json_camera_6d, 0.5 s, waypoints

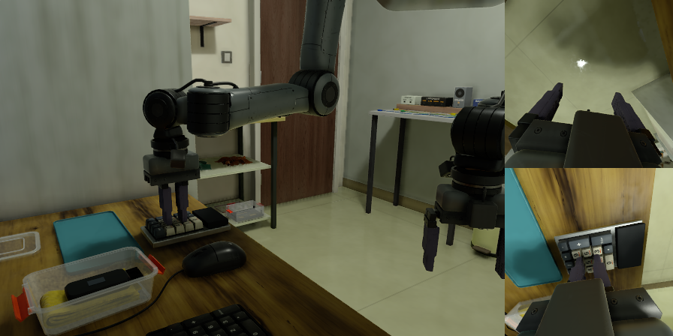R -152 93 727, 1 97 24, 86 -13 50, 20. L 332 150 580, 1 97 24, -97 -5 23, 94. Base. Camera 308, -1 -97 -24
{"right": {"position": [-0.152, 0.093, 0.727], "rotation": [-0.512, -0.199, 0.835, 0.859, -0.132, 0.495], "gripper": 0.020}, "left": {"position": [0.332, 0.150, 0.580], "rotation": [-0.233, 0.236, -0.943, -0.972, -0.049, 0.228], "gripper": 0.094}, "base": [0.000, 0.000, 0.000]}

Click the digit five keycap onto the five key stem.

{"right": {"position": [-0.151, 0.089, 0.725], "rotation": [-0.514, -0.204, 0.833, 0.858, -0.134, 0.496], "gripper": 0.003}, "left": {"position": [0.332, 0.151, 0.580], "rotation": [-0.233, 0.236, -0.943, -0.972, -0.049, 0.228], "gripper": 0.094}, "base": [0.000, 0.000, 0.000]}
